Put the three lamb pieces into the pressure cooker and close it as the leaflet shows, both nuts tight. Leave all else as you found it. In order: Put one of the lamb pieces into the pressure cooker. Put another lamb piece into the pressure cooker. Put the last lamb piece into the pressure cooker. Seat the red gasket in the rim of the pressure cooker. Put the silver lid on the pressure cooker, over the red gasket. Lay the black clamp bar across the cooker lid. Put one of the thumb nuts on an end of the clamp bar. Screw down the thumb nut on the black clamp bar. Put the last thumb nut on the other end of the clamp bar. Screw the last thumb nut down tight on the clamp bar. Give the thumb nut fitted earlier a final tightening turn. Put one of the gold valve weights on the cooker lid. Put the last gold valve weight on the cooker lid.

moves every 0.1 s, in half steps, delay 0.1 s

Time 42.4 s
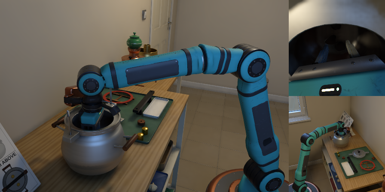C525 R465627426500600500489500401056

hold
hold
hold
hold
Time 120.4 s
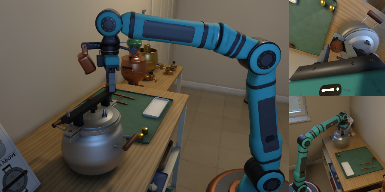C525 R477585452500600500546500411047

R504498502500344500500
R503498503500344500500
R501498502500344500500
R503496501500344500500
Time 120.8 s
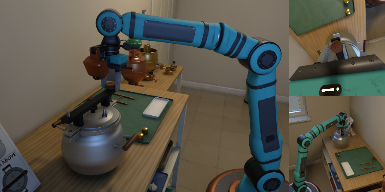C525 R477585452500600500597500474047

R502496501500344500500
R504496502500344500500
R502498502500344500500
R502498501500344500500
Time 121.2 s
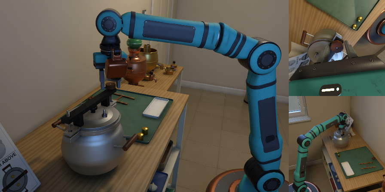C525 R477585452500600500584500554047

R502498501502352501500
R503496500501390501500
R504496502500438500460
R503498501500488500460
